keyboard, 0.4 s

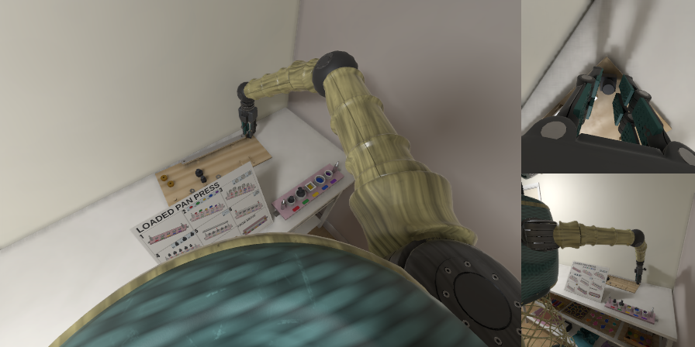R -60 802 858, 1 100 0, 89 0 -46, 28. Base. Head -20 54. Camera 858, 0 81 58, 100 0 0

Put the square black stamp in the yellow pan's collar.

> f3
